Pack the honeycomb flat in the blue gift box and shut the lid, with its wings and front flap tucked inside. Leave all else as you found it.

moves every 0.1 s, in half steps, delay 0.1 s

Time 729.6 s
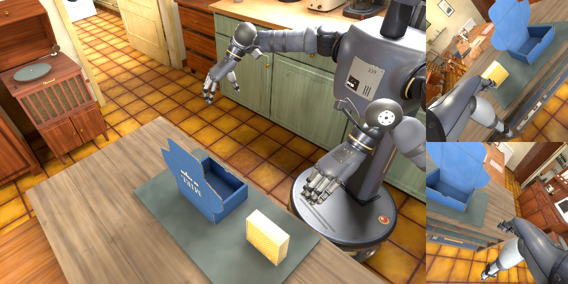C542 R496645469500600500409500458096t515488623i521606624m504606625r487607622l472604602e527634551 L558653367500600500591500542096t515512623i521394624m504394625r488393622l472396602e640642338

hold
Lt500501499i500498499
Lt500508497i500491496m500495498r500498499
Lt499515492i500484491m500490494r500492495l499495497
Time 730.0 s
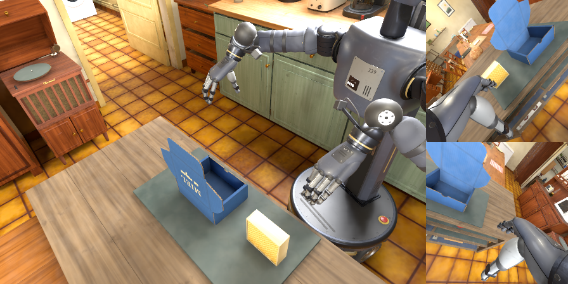C542 R496645469500600500409500458096t515488623i521606624m504606625r487607622l472604602e527634551 L558653367500600500591500542096t515512623i521394624m504394625r488393622l472396602e640642338

Lt501520487i500478485m500481487r500485490l499489492
Lt502517486m500481486r500483488l498482484
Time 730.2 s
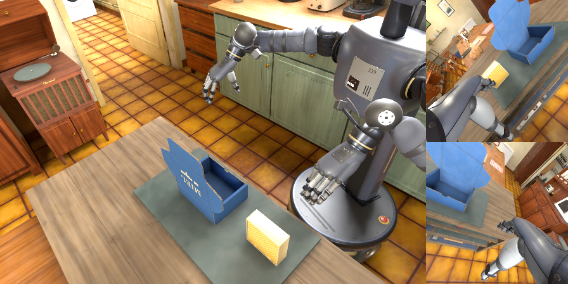C542 R496645469500600500409500458096t515488623i521606624m504606625r487607622l472604602e527634551 L558653367500600500591500542096t515519620i521389622m504389623r487391620l472395602e640642338

Lt499510490i500489489l499486487
Lt499504495i500495494m500493494r500492494
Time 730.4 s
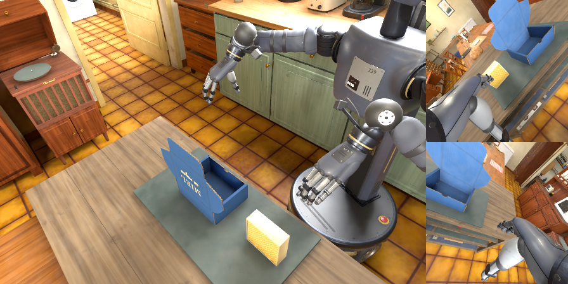C542 R496645469500600500409500458096t515488623i521606624m504606625r487607622l472604602e527634551 L558653367500600500591500542096t516532611i521375613m504376614r487380613l471385594e640642338

Lr500494495l499496495
Rt500501500i500499500m500499500r500499500 Ll499497496
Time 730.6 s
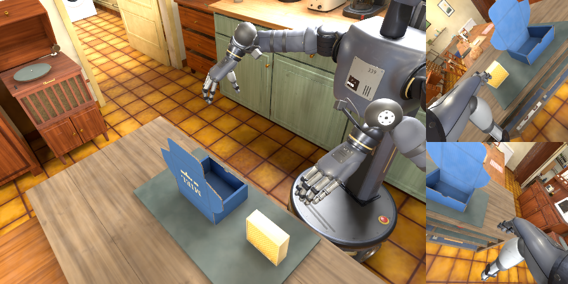C542 R496645469500600500409500458096t515488623i521606624m504606625r487607622l472604602e527634551 L558653367500600500591500542096t515536607i521371608m504371609r487374608l470378587e640642338

R493500495497500501500t500509501i500491501m500491500r500491500l500493504 L498500499501498503500
R480502490495502502500t500511501i500487501m500488500r500488500l500491505 L496502498502492510500
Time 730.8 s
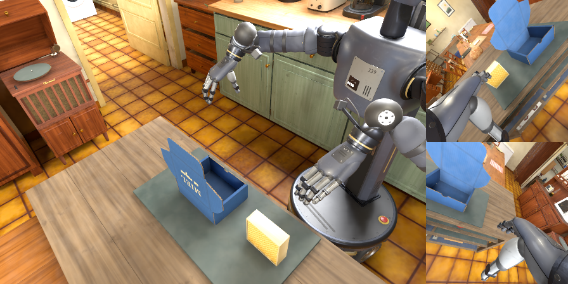C542 R496645469500600500409500458096t515488623i521605624m504606625r487606622l472604602e527634551 L558653367500600500591500542096t515536606i521370607m504370608r487370605l470377586e640642338

R460504477487506505500t500515501i500486501m500488500r500488500l501491504 L493506497505484519500
R438508466482508508500t500513500i500488500m500488500r500488500l501490504 L487510495506476528500
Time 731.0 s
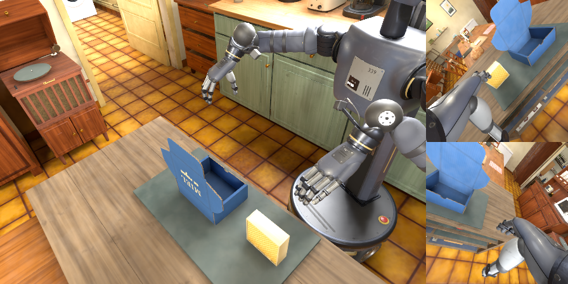C542 R494645468499600498409499458087t515495624i521597625m504599625r488599622l472599605e527634550 L557653367497600501590502544096t515536606i521370607m504369608r487370605l470376585e641643338

R420510454476510510500t500513500i500489500m500488500r500488500l500492503 L480514492509468536500
R406512446471512514500t500513500i500489500m500488500r500488500l500486502 L473518487510462543500
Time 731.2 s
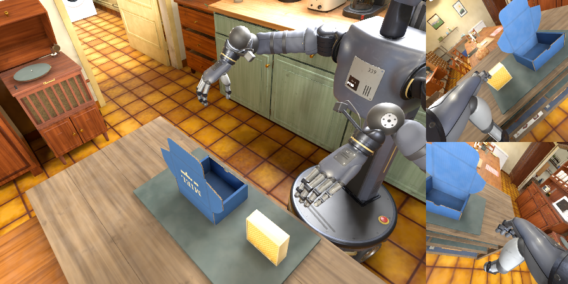C542 R487646464497600492408494461071t515504624i521589626m504592625r488592622l473594607e526636548 L555654366487599502585510552096t515536606i521370607m504369608r487369605l470376585e644644338

R397514440466512514500t500511500i500490500m500488500r500488500l500487500 L469520485513460547500
R396514438466512514500t500504500i500495500m500495500r500495500e492524456 L464522487512460548500
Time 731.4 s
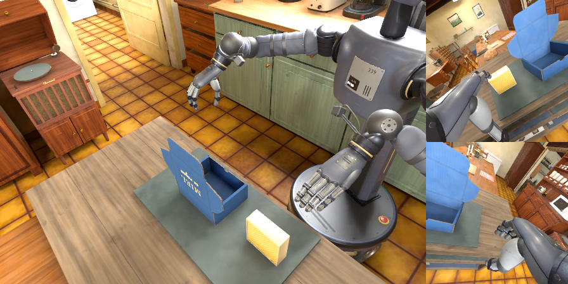C542 R477647457492598481407486467057t515511624i521582626m504584625r488584622l472587610e525639544 L552656365471596503574521564096t515536606i521370607m504369608r487369605l470376585e647647338

R398514434468514515500t500502500i500496500m500495500r500495500l500498499 L465522490512458548500
R401514431468514515500t500501500m500499500r500498500 L472524495512458548500
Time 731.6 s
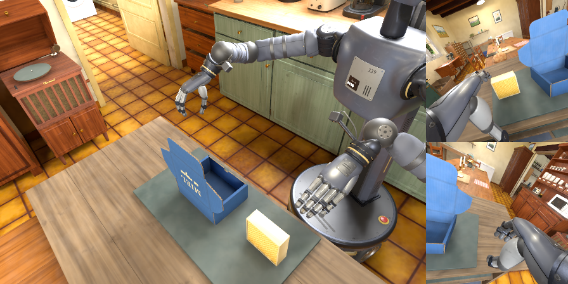C542 R465649450487594470406478473045t515517624i521577626m504578625r488578622l473578609e524642540 L548658364454589502559529575096t515536606i521370607m504369608r487369605l470376585e648652340

R402516429466512514500t501511498i500493499m500496499 L481524499511458548500
R402518427466512514500t500503500i500498500m500499500 L488522504511458548500
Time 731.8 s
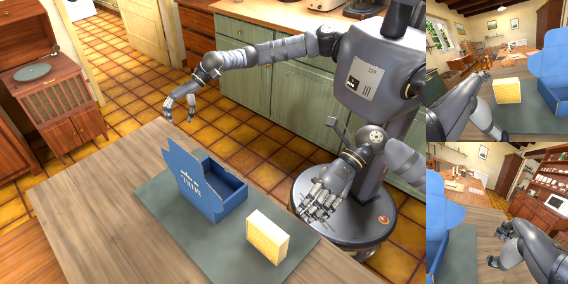C542 R454650442480590460406471480044t515517624i521576626m504577625r488577622l473578609e524644532 L544660363439579497540534585096t515536606i521370607m504369608r487369605l470376585e647659343

R412516431471512514500t500499500i500501500 L491520505512458550500
R424514438473512513500 L493520506512458550500e472572551
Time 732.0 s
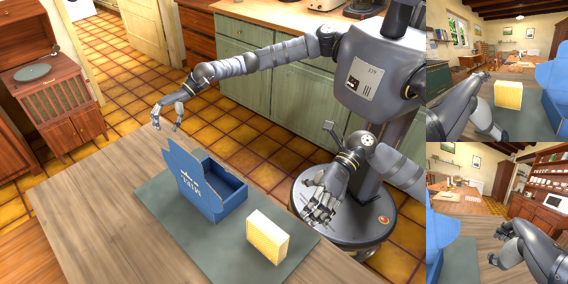C542 R444651434475583450407465488035t516523624i521572625m504575625r488576622l473578609e523647523 L542662363427567490520536591096t515536606i521370607m504369608r487369605l470376585e645667347

R441510454478510511500 L491518505511458548500e464566556
R459506468486506507500t500499500 L486518503511458548500e457562562
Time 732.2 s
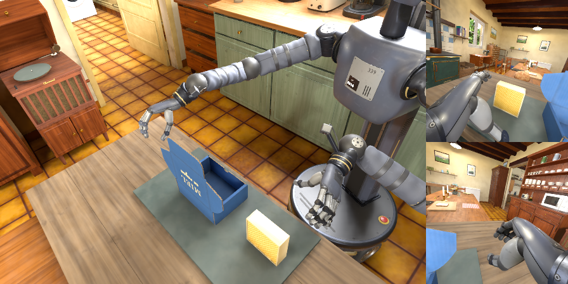C542 R435653427469577444408460496041t515519624i521574625m504576625r488576622l473578609e524647514 L541664363418553480499533594096t515536606i521370607m504369608r487369605l470376585e642675353

R476502484491504505500 L477524499512458548500e452558569
R492500494 L467528495512458550500e447562586
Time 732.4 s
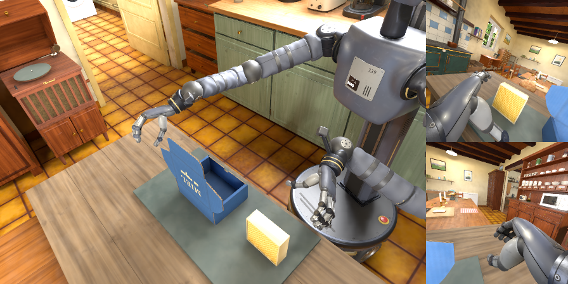C542 R430654423466573440409458500042t515518624i521575625m504576625r488576622l473578609e524647508 L539666363413539469479527594096t515536606i521370607m504369608r487369605l470376585e637682359

L461532490510462545500e449564602
L456534486510466539500e452552606
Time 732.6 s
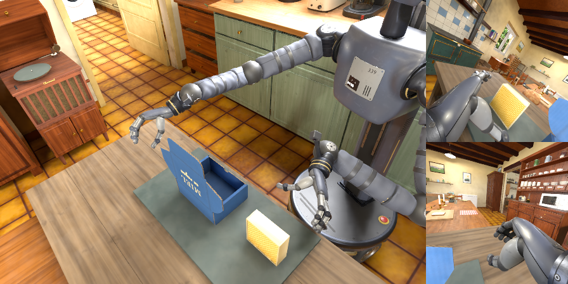C542 R429654422465571439410457501042t515518624i521575625m504576625r488576622l473578609e524647507 L536668362413525457460517590096t515536606i521370607m504369608r487369605l470376585e632689368

L462532487507474529500e458534591
L472526490504482521500e468518561
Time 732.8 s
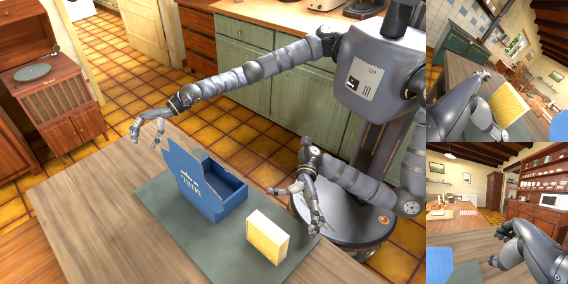C542 R429654422465571439410457501042t515518624i521575625m504576625r488576622l473578609e524647507 L531672360417514446447507584096t515536606i521370607m504369608r487369605l470376585e626695380

L483516493502490512500
hold
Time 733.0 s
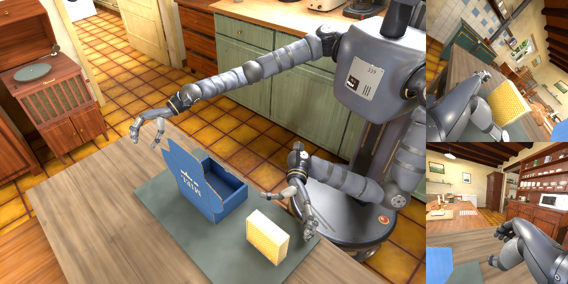C542 R429654422465571439410457501042t515518624i521575625m504576625r488576622l473578609e524647507 L528675359420508440440501580096t515536606i521370607m504369608r487369605l470376585e623697387

hold
hold
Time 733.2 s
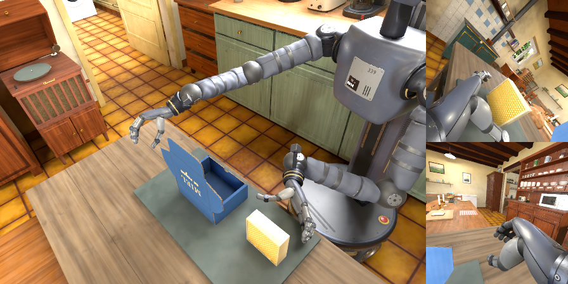C542 R429654422465571440410457501042t515518624i521575625m504576625r488576622l473578609e524647507 L527675358421507439439500579096t515536606i521370607m504369608r487369605l470376585e622697388

hold
L495500496
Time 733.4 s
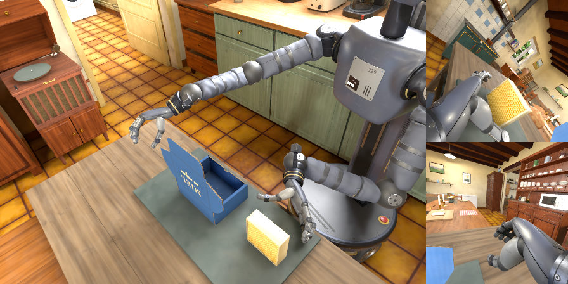C542 R429654422465571439410457501042t515518624i521575625m504576625r488576622l473578609e524647507 L527675358421507439439500579096t515536606i521370607m504369608r487369605l470376585e622697388

L488500488
L479500478
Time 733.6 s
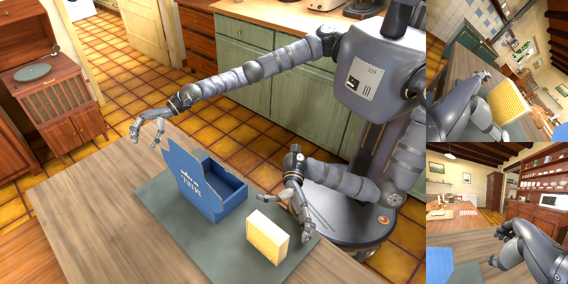C542 R429654422465571439410457501042t515518624i521575625m504576625r488576622l473578609e524647507 L526675358421507439439500579096t515536606i521370607m504369608r487369605l470376585e622697388

L470498473
L467498471
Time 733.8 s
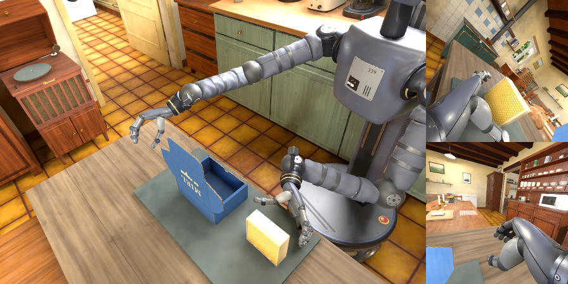C542 R429654422465571440410457501042t515518624i521575625m504576625r488576622l473578609e524647507 L524675355421507439439500579096t515536606i521370607m504369608r487369605l470376585e620696387

L468500472
L477500477
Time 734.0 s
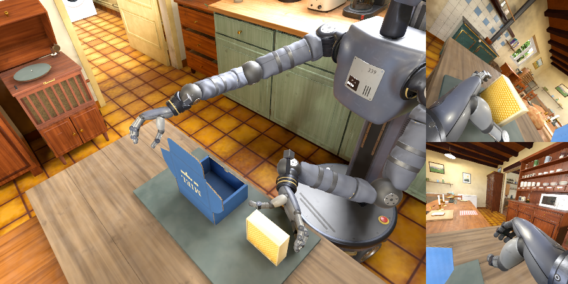C542 R429654422465571440410457501042t515518624i521575625m504576625r488576622l473578609e524647507 L520675352421507439439500579096t515536606i521370607m504369608r487369605l470376585e617695387

L485500485
L492498492
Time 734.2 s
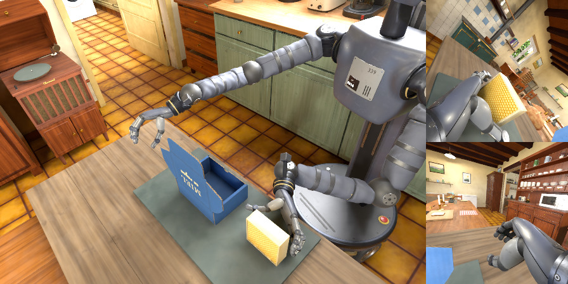C542 R429654422465571440410457501042t515518624i521575625m504576625r488576622l473578609e524647507 L518675349421507439439500579096t515536606i521370607m504369608r487369605l470376585e615693387

L499498497500498500500
L502500501
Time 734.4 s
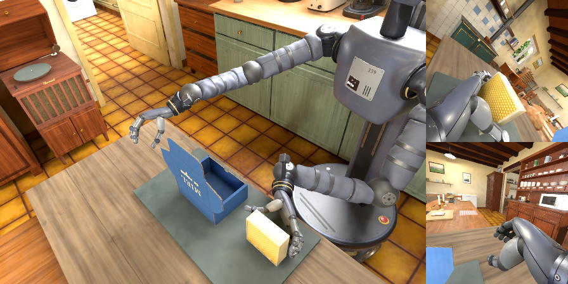C542 R429654422465571440410457501042t515518624i521575625m504576625r488576622l473578609e524647507 L517675349421507439439500579096t515536606i521370607m504369608r487369605l470376585e614693386

hold
Lt493497504i502504505m500504506r498504505l494502502
Lt490488510r499504505l498509510
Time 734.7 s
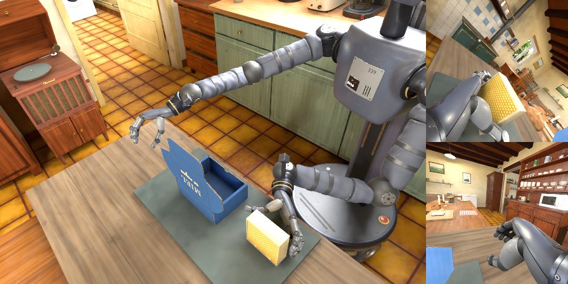C542 R429654422465571440410457501042t515518624i521575625m504576625r488576622l473578609e524647507 L517675349421507439438500579096t515536606i521370607m504369608r487369605l470376585e614693387

Lt491478514i501510507m500509506r499513507l500507508
Lt489482509i501513507m499513505r498513507l503507507
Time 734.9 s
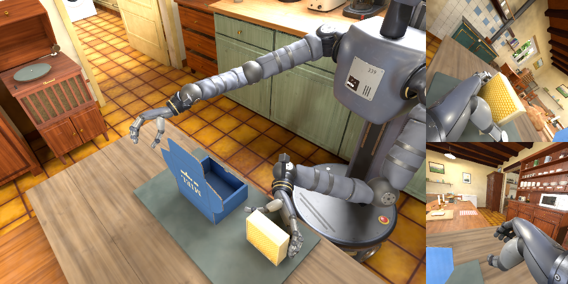C542 R429654422465571440410457501042t515518624i521575625m504576625r488576622l473578609e524647507 L517675349421507439438500579096t509532611i522373610m504372612r486372608l466380589e614693387

Lt494475508i503509506m497507505r495514506l503507505
Lt499463507i500505504m499514504r498508505l503507505
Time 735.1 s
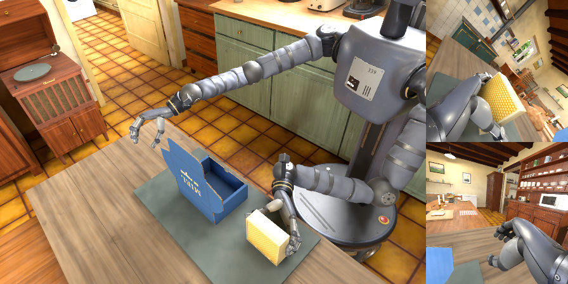C542 R429654422465571440410457501042t515518624i521575625m504576625r488576622l473578609e524647507 L517675349421507439438500579096t504518619i523379614m504379615r486381612l468384594e614693387

Lt503464505i499505504m501514503r502505504l502505504
Lt505464503i498505504m502514503r504505504l501504503
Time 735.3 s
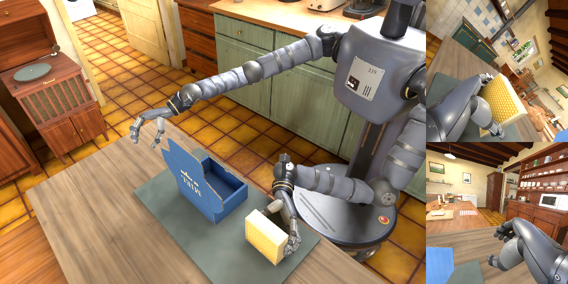C542 R429654422465571440410457501042t515518624i521575625m504576625r488576622l473578609e524647507 L517675349421507439438500579096t500506622i524381616m502383618r483385615l470390598e614693387

Lt504464502i498513506m503514503r503514504l501504503
Lt500463500m503514503l501504502
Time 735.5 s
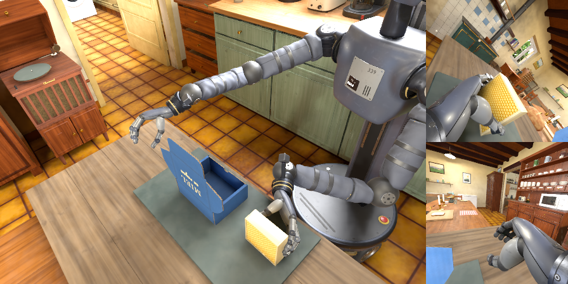C542 R429654423465571439410457501042t515518624i521575625m504576625r488576622l473578609e524647507 L517675349421507439439500579096t501502623i524379616m503383618r485383616l471392600e614693387

Lt499463499r501513504
Li499511504m501513502
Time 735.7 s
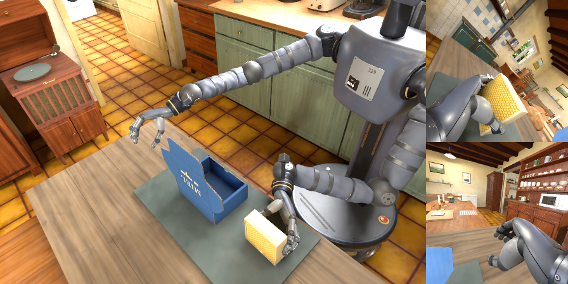C542 R429654422465571440410457501042t515518624i521575625m504576625r488576622l473578609e524647507 L517675349421507439439500579096t502502623i524381617m504384619r486384616l472395602e614693387

Lt501469501l501502502
Lr500513504l501503502
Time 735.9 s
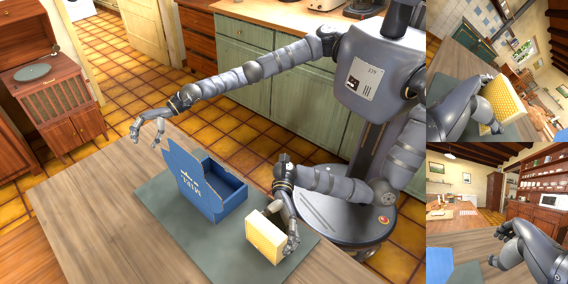C542 R429654422465571440410457501042t515518624i521575625m504576625r488576622l473578609e524647507 L517675349421507439438500579096t500500623i524381617m504384619r486384616l472396602e614693387

L501492503502504496500t503470501
L503484503502506490500
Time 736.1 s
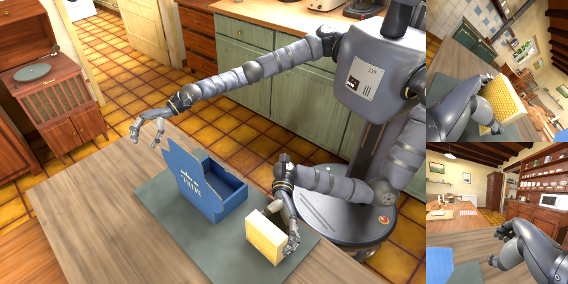C542 R429654422465571440410457501042t515518624i521575625m504576625r488576622l473578609e524647507 L517675349421507439438500579096t500501623i524382617m504384619r485384616l472397603e614693387

L506472507500508478500e506492481
L508462512500512470500l500500501e504488474
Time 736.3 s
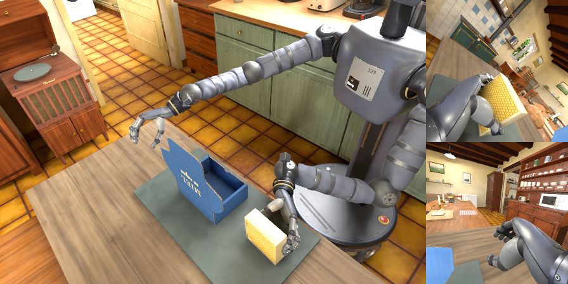C542 R429654422465571440410457501042t515518624i521575625m504576625r488576622l473578609e524647507 L517674349420510441440501580096t500502623i524383617m504384619r485385616l472397603e615693386

L508454516497516460500l500502501
L509448521496520451500
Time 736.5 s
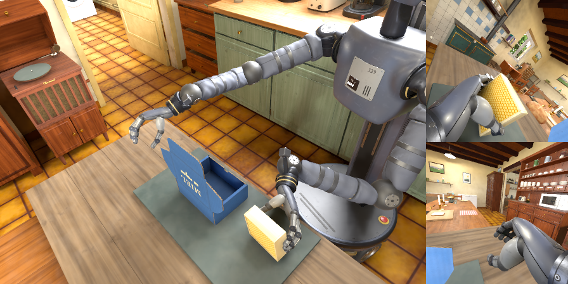C542 R429654422465571440410457501042t515518624i521575625m504576625r488576622l473578609e524647507 L518671351419520444444507583096t500502623i524383617m504384619r485385616l472397603e615692383

L508444527493522443500l499499500
L509448532489524437500l498494497e477466467
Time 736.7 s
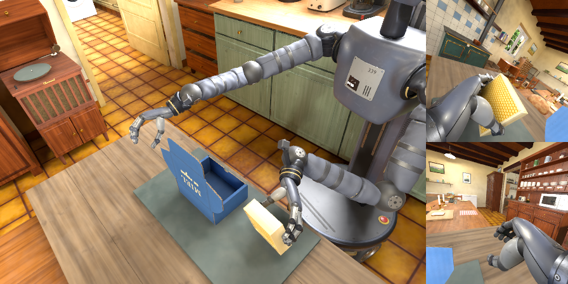C542 R429654422465571440410457501042t515518624i521575625m504576625r488576622l473578609e524647507 L519666353420534450453517586096t501503623i524383617m504385619r485385616l473399604e615690380

L504452532487526436500m501511502r501511503l499494497e471460466
L500456532487528438500e467456471
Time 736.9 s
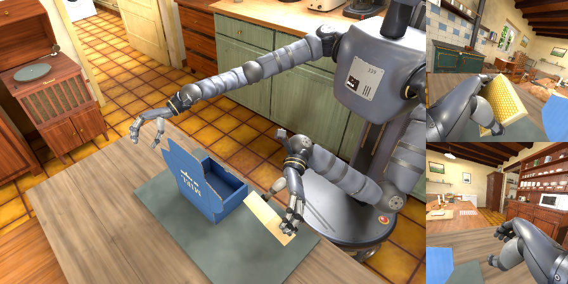C542 R429654422465571440410457501042t515518624i521575625m504576625r488576622l473578609e524647507 L520662356426550455466530589096t501503623i523383617m504385619r485385616l472398604e612686377

L496460535485532442500l501499500e468456474
L491464537486538445500e471456475
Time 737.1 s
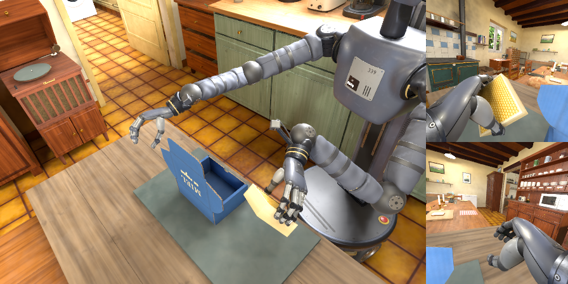C542 R429654422465571440410457501042t515518624i521575625m504576625r488576622l473578609e524647507 L520658360435564460484540590096t501503623i524383618m504385619r485385616l471394601e609682374

L487470538487544447500l500502501e472456478
L481472540488548452500e473456480
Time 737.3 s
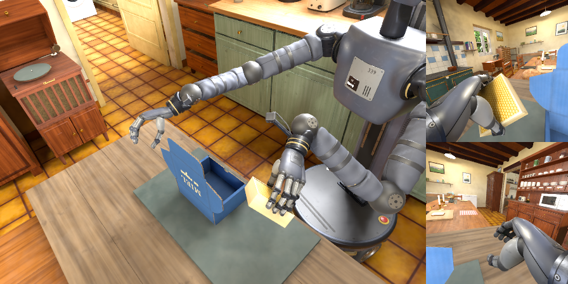C542 R429654422465571440410457501042t515518624i521575625m504576625r488576622l473578609e524647507 L520654364444575465505546589096t501503623i524383618m504385619r485385616l472395602e606677371

L477474540487550453500e475456483
L475476539488552456500l499497498e473454487
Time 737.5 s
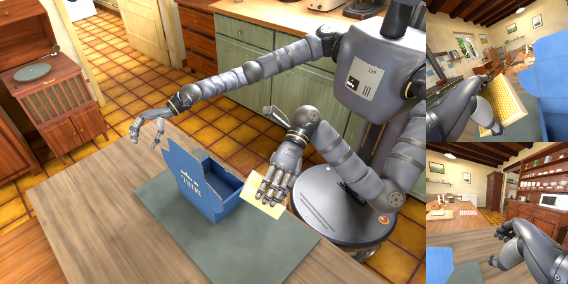C542 R429654422465571440410457501042t515518624i521575625m504576625r488576622l473578609e524647507 L518652369453583470530546584096t501503623i524383618m504385619r485386616l472397603e603672369

L473480539489554459500e475456487
L470486535490556461500
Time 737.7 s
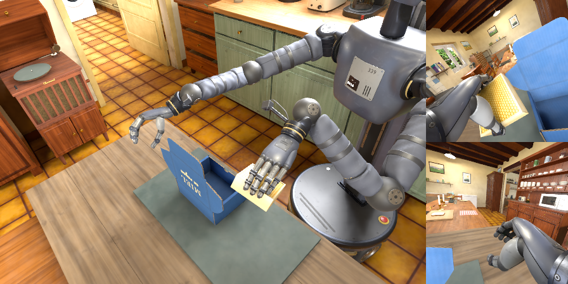C542 R429654422465571440410457501042t515518624i521575625m504576625r488576622l473578609e524647507 L515650373463589475553543573096t502503623i524383618m504385619r485386616l472398603e600667368

L467492534493558465500
L464496535495562470500
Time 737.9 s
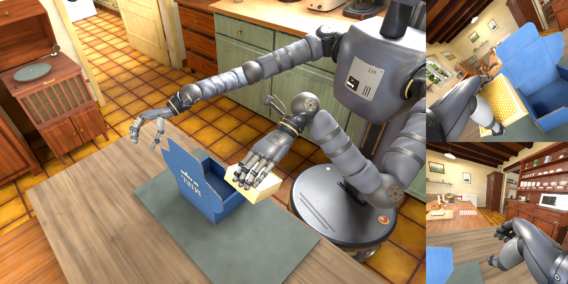C542 R429654422465571440410457501042t515518624i521575625m504576625r488576622l473578609e524647507 L512649377472593478573536559096t502503623i524383618m504385619r485386616l472397603e597663367

L462500534496564472500
L459504531495564474500
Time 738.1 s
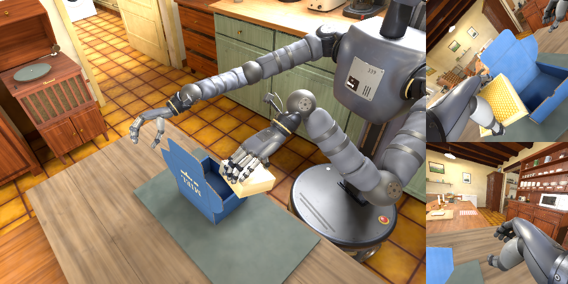C542 R429654422465571440410457501042t515518624i521575625m504576625r488576622l473578609e524647507 L509649381479596482588526539096t502503623i524383617m504385619r485386616l472397603e595659367

L455508529497564477500
L454512527500566478500
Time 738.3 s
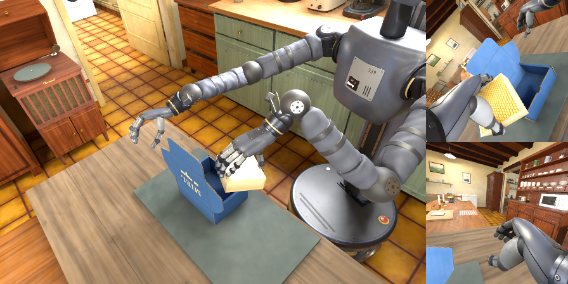C542 R429654422465571440410457501042t515518624i521575625m504576625r488576622l473578609e524647507 L505650384485598485597517516096t502503623i524383617m504385619r485386616l472397603e592655367

L454518522501566481500
L454524518502566484500
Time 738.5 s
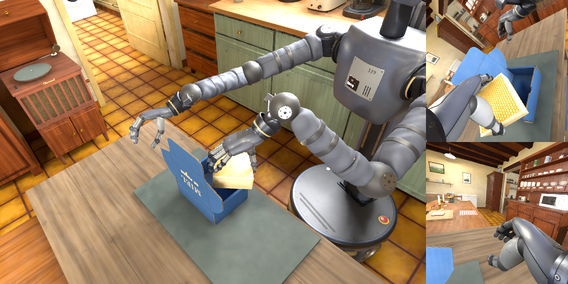C542 R429654422465571440410457501042t515518624i521575625m504576625r488576622l473578609e524647507 L500651388491599487599508491096t502503623i524383617m504385619r485386616l472397603e589652369

L453528513503564486500
L452528511505560489500
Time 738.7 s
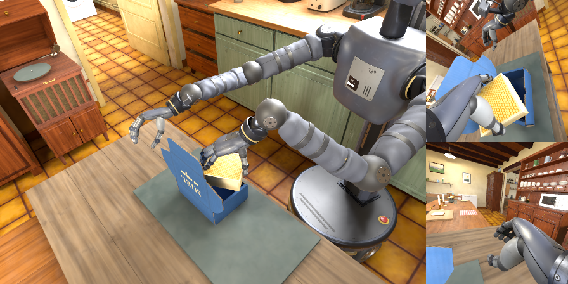C542 R429654422465571440410457501042t515518624i521575625m504576625r488576622l473578609e524647507 L495654390495599490594502467096t502503623i524383617m504385619r485386616l472397603e585648372

L458526508503552493500
L467522506502544494500
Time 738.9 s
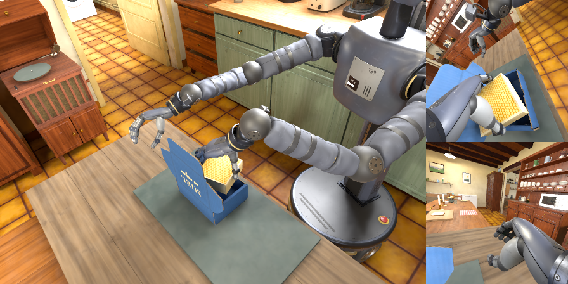C542 R429654422465571440410457501042t515518624i521575625m504576625r488576622l473578609e524647507 L490657391498600493584498446096t502503623i524383617m504385619r485386616l472397603e581642376

L477514503502532496500
L486508503501520498500
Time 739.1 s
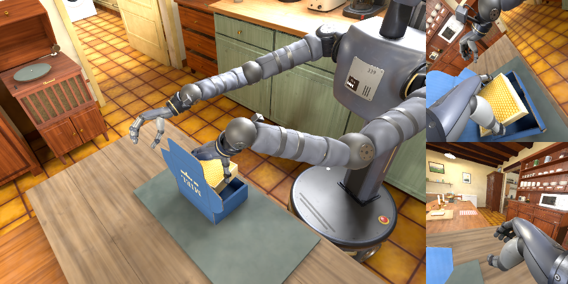C542 R429654422465571440410457501042t515518624i521575625m504576625r488576622l473578609e524647507 L486660392500600494574496432096t502503623i524383617m504385619r485386616l472397603e576635382

L493504501500510500500
hold
